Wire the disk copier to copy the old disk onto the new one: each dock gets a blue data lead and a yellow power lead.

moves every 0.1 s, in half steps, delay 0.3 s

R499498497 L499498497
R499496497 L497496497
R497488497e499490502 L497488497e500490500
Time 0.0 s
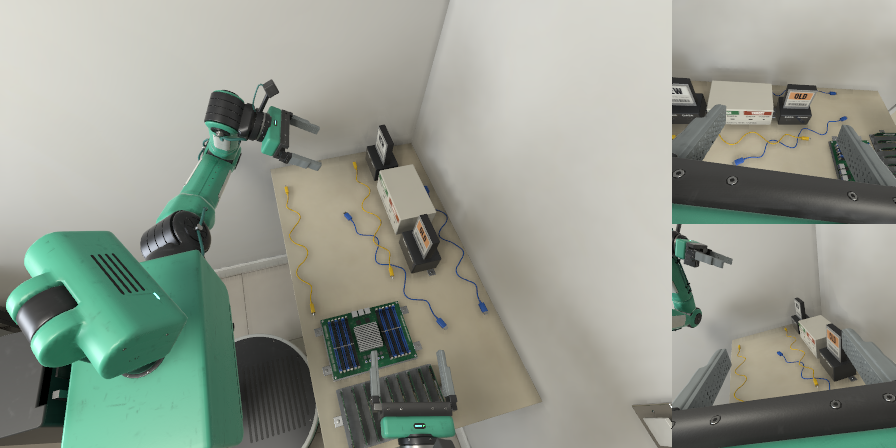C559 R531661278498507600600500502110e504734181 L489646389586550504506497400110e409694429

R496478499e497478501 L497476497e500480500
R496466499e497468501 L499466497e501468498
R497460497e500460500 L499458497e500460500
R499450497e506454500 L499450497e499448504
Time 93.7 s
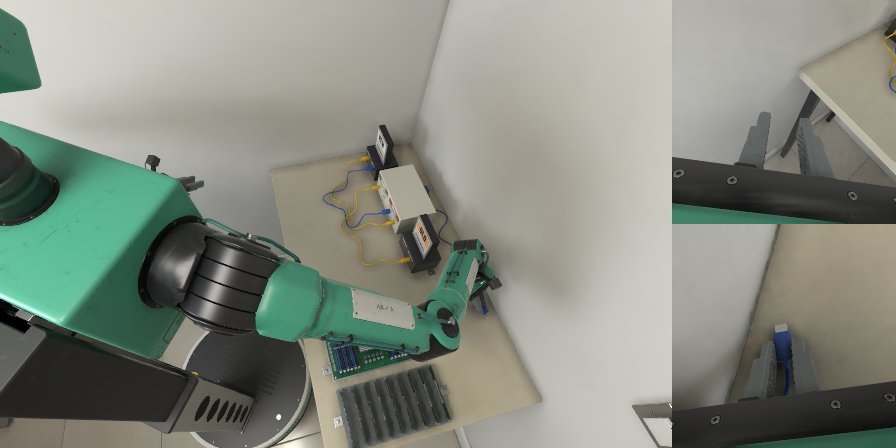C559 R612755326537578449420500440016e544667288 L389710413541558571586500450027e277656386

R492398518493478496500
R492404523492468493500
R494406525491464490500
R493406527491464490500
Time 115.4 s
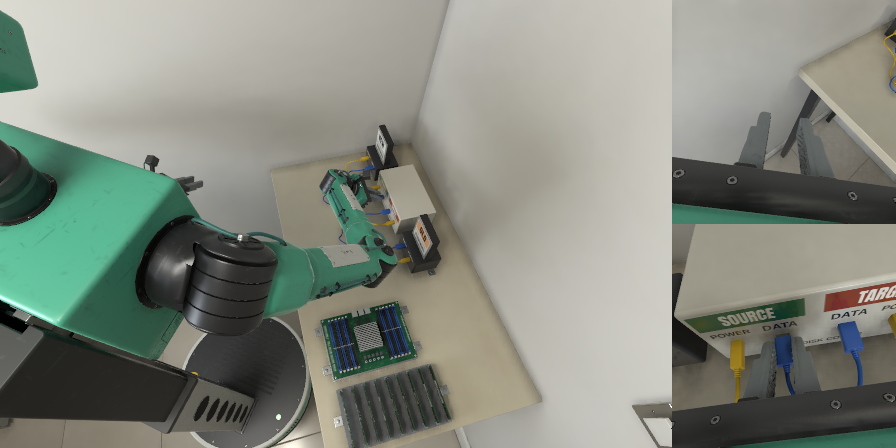C559 R538746426577561520525500403016e520679331 L388710413541558571586500450027e277656386

R497498495
hold
hold
R499498496500502500516
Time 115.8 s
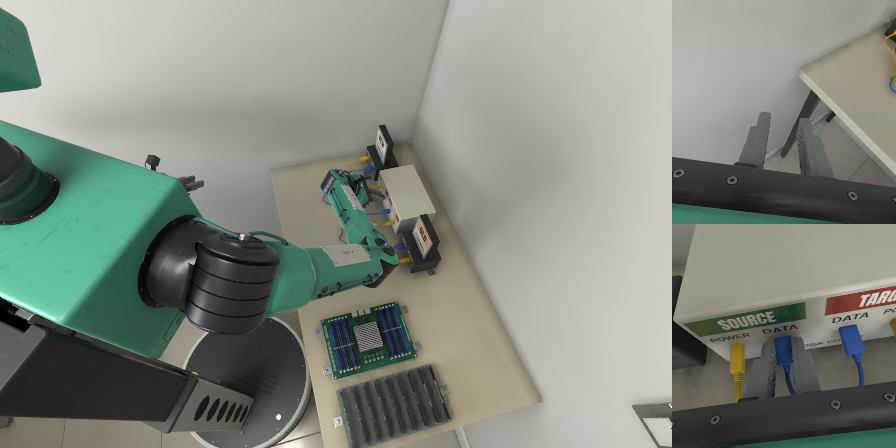C559 R539746426577561520526500403016e520679330 L389710414541558571586500450027e277656386

hold
hold
hold
R499498497
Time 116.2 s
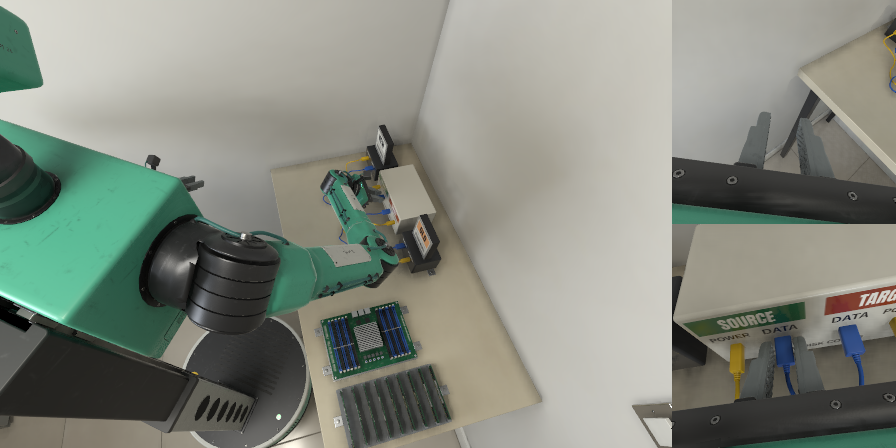C559 R539746426577560520525500403030e520680330 L389710413541558571586500450027e277656386

R487486494500498500500
R472468490
R456452479501492498500
R448442468501484498538
R448440455501478498500
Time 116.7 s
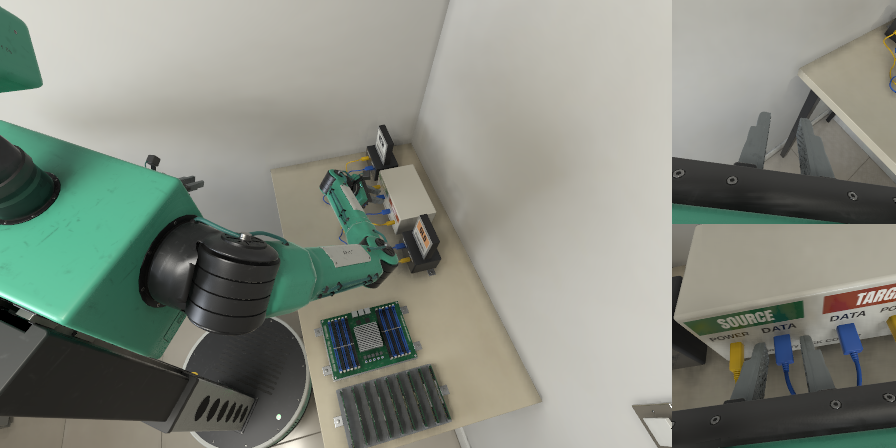C559 R537744425577560520526500403032e521680329 L389710414541558571586500450027e277656386

R450442447501478498500
R453446440501478498500
R456448437501478498500
R457450433501476498500
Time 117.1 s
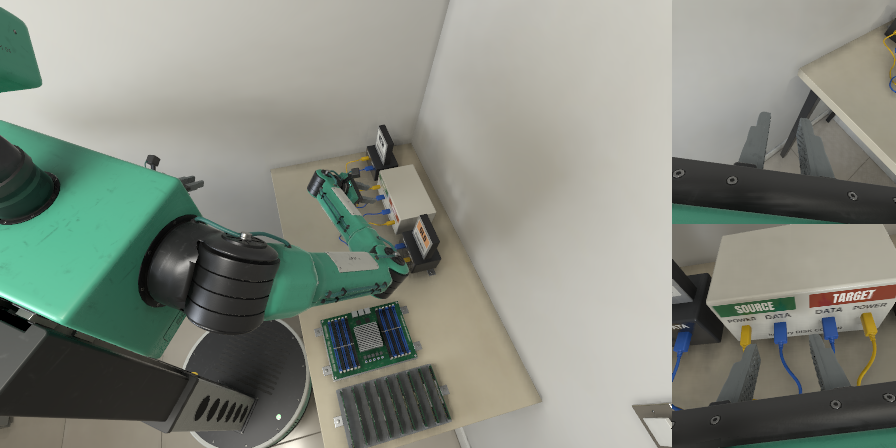C559 R527734419575559529535500407060e526678322 L389710413541558571586500450027e277656386

R458448431501476498500
R458450431501478498500
R458452435501480498500
R472468457501486498500
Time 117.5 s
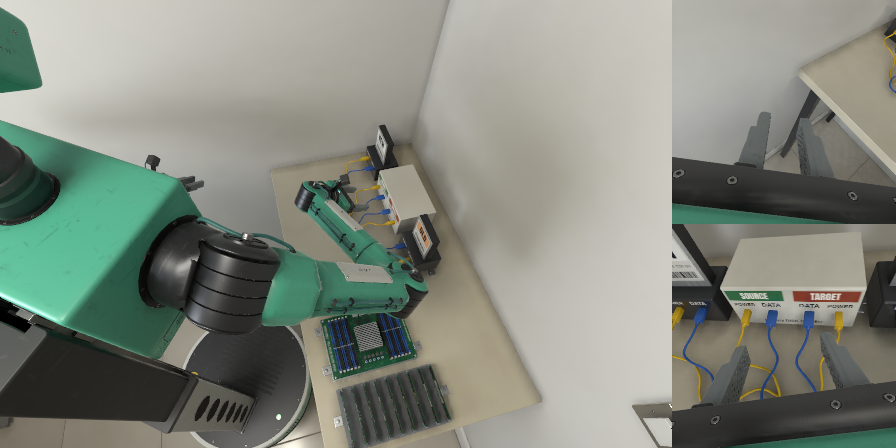C559 R517722406570559541551501414070e535675310 L389710413541558571586500450027e277656386

R487486481
hold
hold
hold
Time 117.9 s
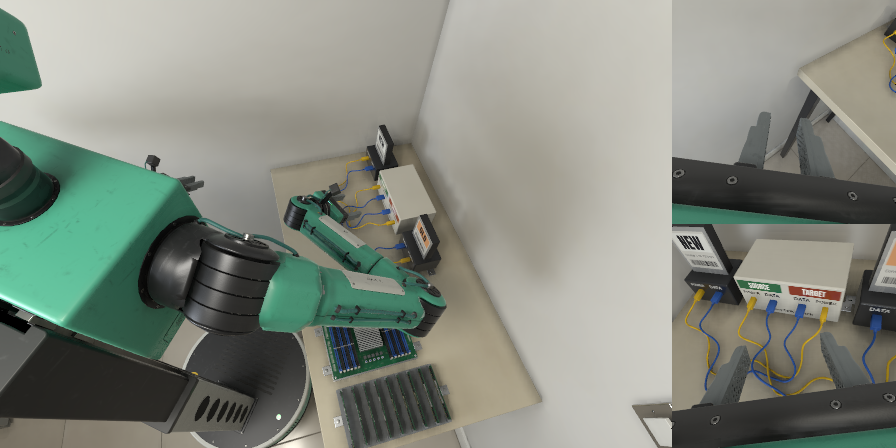C559 R509713393564558551563500422070e541671301 L389710413541558571586500450027e277656386

R501498496
hold
hold
hold
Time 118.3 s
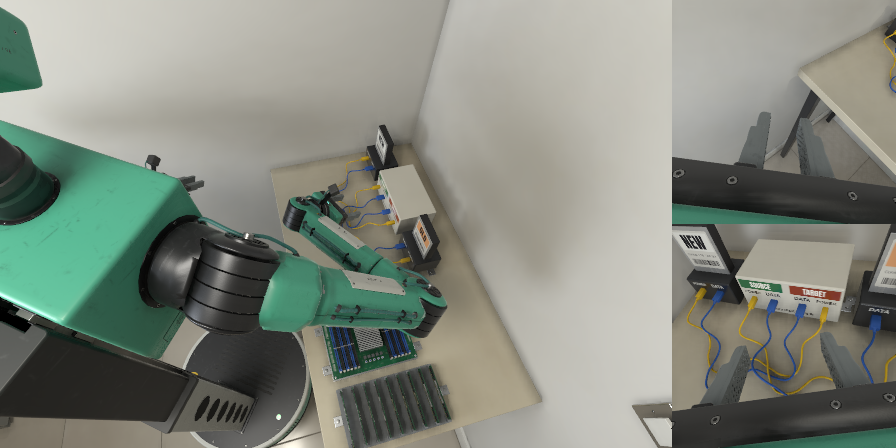C559 R509713393564557552563500422070e541671301 L389710414541558571586500450027e277656386

hold
hold
hold
hold
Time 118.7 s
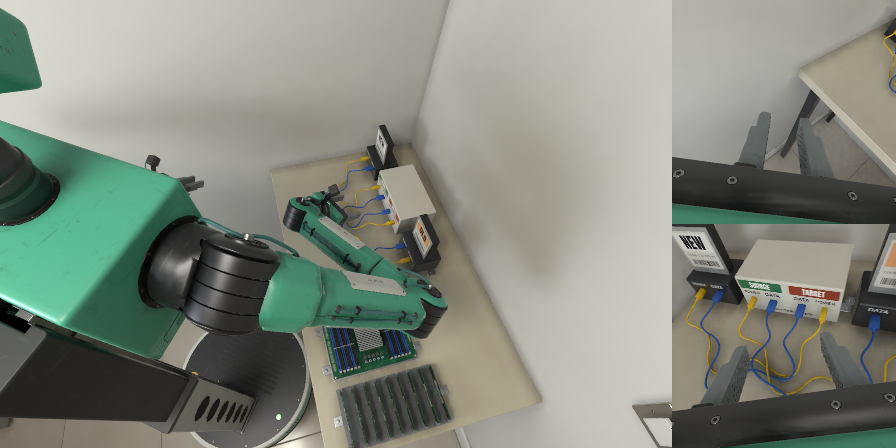C559 R509713393564557552563500422070e541671300 L389710413541558571586500450027e277656386

hold
hold
hold
hold
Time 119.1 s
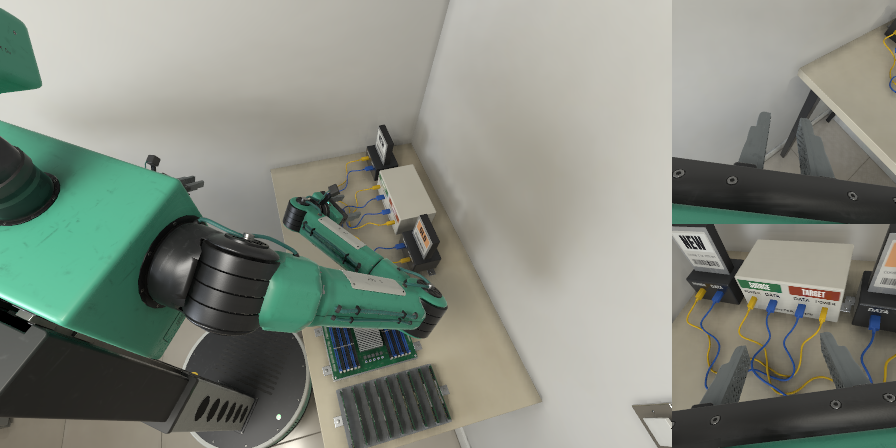C559 R509713393564557552563500422070e541671300 L389710413541558571586500450027e277656386

hold
hold
hold
hold
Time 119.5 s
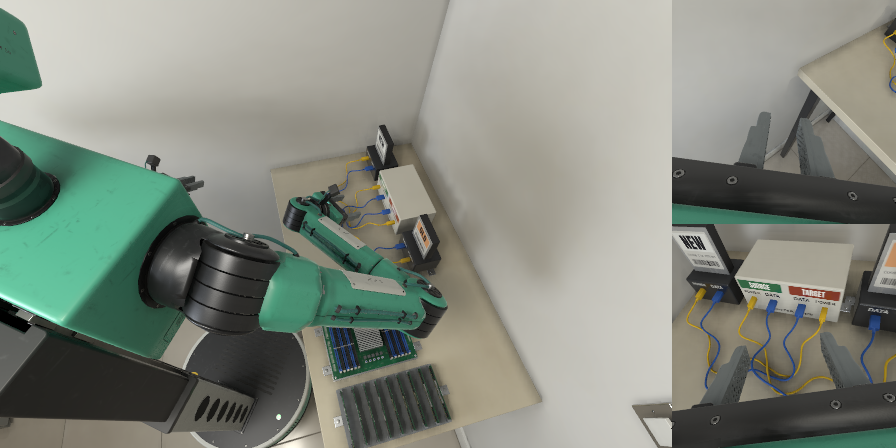C559 R509713393564557552563500422070e541671300 L389710413541558571586500450027e277656386

done
